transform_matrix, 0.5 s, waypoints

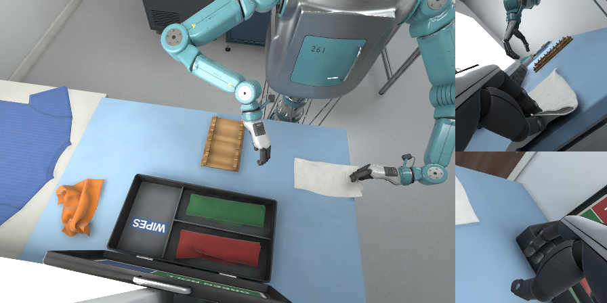R 426 -207 968, 13 5 -99, 93 35 14, 39, tips 15 20 124, 21 74 126, 4 74 126. L 451 164 881, -2 -50 -87, 3 87 -50, 0, tips 15 -35 124, 20 -49 125, 3 -46 124. Base. Camera 801 -317 1683, -46 0 -89, -6 100 3
right matrix: -0.353 0.926 0.131 0.426 0.936 0.350 0.049 -0.207 -0.001 0.139 -0.990 0.968; gripper: 0.039; thumb: 0.015 0.020 0.124; index: 0.021 0.074 0.126; middle: 0.004 0.074 0.126
left matrix: -0.999 0.030 -0.022 0.451 0.036 0.867 -0.497 0.164 0.004 -0.497 -0.868 0.881; gripper: 0.000; thumb: 0.015 -0.035 0.124; index: 0.020 -0.049 0.125; middle: 0.003 -0.046 0.124
base: 0.000 0.000 0.000

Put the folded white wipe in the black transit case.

right matrix: -0.353 0.927 0.131 0.426 0.936 0.350 0.048 -0.207 -0.001 0.139 -0.990 0.968; middle: 0.004 0.074 0.125
left matrix: -0.945 -0.307 0.115 0.463 -0.327 0.892 -0.313 0.109 -0.007 -0.333 -0.943 1.069; thumb: 0.017 -0.053 0.118; index: 0.019 -0.034 0.118; middle: 0.005 -0.042 0.122
